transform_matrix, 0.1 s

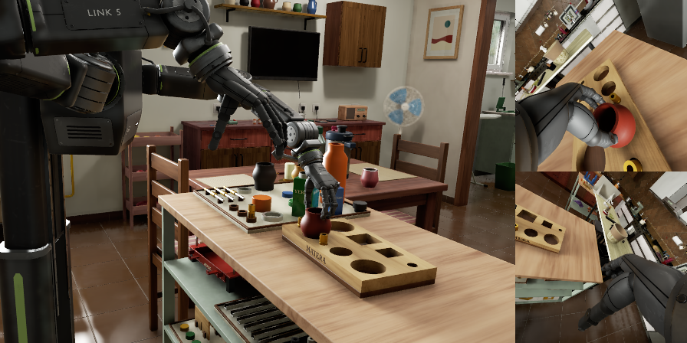R 361 -421 318, 0 0 -100, 98 -18 0, 81, tips 13 -10 103, 18 89 104, 3 90 105, -11 90 102, -24 88 86. L 570 -50 100, -2 0 -100, -49 87 1, 49, tips 12 -7 105, 21 -69 106, 5 -68 106, -9 -36 47, -18 -35 43. Base. Camera 307 -1086 426, 11 97 -21, 99 -10 4
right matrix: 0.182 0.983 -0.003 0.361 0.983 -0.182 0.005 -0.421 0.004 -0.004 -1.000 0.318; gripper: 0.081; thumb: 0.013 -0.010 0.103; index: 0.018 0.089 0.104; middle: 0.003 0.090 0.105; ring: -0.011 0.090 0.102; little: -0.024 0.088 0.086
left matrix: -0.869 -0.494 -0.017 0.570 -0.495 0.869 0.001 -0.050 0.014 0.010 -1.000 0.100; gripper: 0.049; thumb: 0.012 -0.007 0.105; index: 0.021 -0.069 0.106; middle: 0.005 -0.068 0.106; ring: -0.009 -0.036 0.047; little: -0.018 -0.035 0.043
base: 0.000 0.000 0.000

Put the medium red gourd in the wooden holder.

right matrix: 0.182 0.983 -0.003 0.361 0.983 -0.182 0.003 -0.421 0.003 -0.003 -1.000 0.318
left matrix: -0.873 -0.487 -0.019 0.570 -0.488 0.873 0.002 -0.049 0.015 0.011 -1.000 0.099; gripper: 0.051; thumb: 0.012 -0.006 0.105; index: 0.021 -0.070 0.106; middle: 0.005 -0.069 0.106
